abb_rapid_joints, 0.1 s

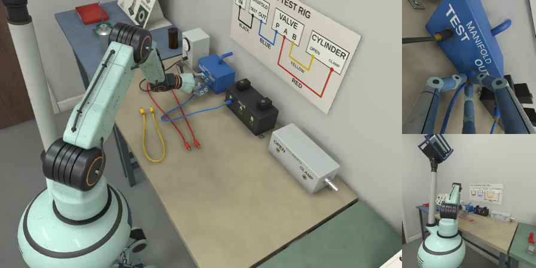R joints -47 51 94 56 -49 31, 563 415 49, 90 9 -42, 29 -85 44, 8, tips 0 -14 145, 9 5 143, -10 6 145. Torso joints 280. Base. Camera 45 -589 924, 31 61 -73, 90 -43 2
MoveAbsJ [-46.6,51.4,94.4,56.2,-49.3,30.9], vmax, fine, tool0;
g_MoveTo 7.6;
Set_thumb [0.0,-13.6,144.9];
Set_index [8.6,4.8,143.3];
Set_middle [-10.4,6.0,144.5];
Set_torso [280.0];
Set_base [0.0,0.0,0.0];

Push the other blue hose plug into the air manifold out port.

MoveAbsJ [-45.9,51.8,93.0,56.2,-48.5,30.1], vmax, fine, tool0;
g_MoveTo 0.0;
Set_thumb [0.0,-9.6,143.9];
Set_index [4.9,3.1,141.4];
Set_middle [-5.4,3.0,142.5];
Set_base [0.1,0.0,0.0];
